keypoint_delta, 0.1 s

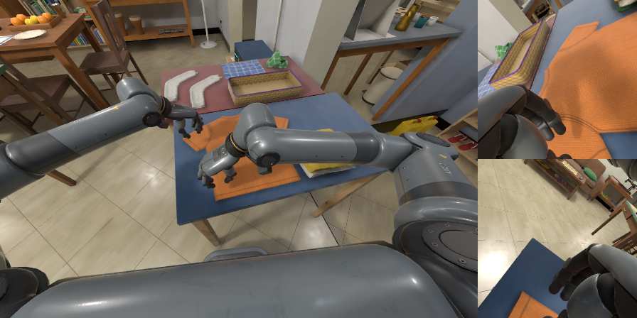R -58 431 221, 1 100 2, -98 1 -20, 29, tips 17 25 123, 26 69 124, 6 72 124, -15 73 121. L -176 434 426, 0 100 -1, -69 -1 -72, 27, tips 17 -28 122, 26 -70 124, 6 -74 124, -15 -74 121. Camera 498, 0 82 57, 100 0 0

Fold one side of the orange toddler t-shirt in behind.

R498503497505500503493500498t500496501i500503501m500501500r500499500 L499503500494500494507500507t500508501i500497500m500501500r500500500
